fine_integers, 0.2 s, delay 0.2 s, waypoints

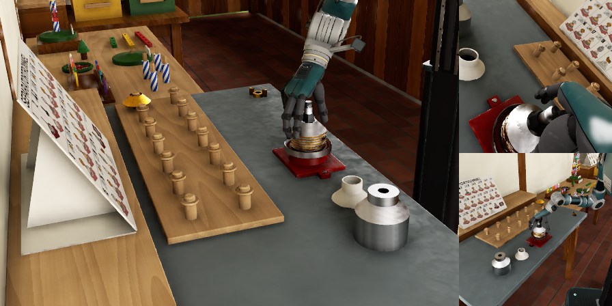R 431 -99 89, 1 12 -99, 100 -2 0, 96, tips 15 -12 123, 24 105 124, 7 106 125, -10 40 66, -21 39 59. Base. Camera 1467 656 615, -65 -63 -42, -68 73 -4
43083,-9853,8871,-21830,-21441,-1317,9600,1500,-1242,12293,2405,10545,12430,653,10639,12523,-979,4039,6598,-2128,3893,5938,0,0,0

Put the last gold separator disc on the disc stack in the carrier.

43232,-10474,14904,-21830,-21445,-1319,9600,1502,-1261,12312,2397,10540,12432,644,10689,12503,-985,4044,6555,-2101,3897,5944,5,4,0
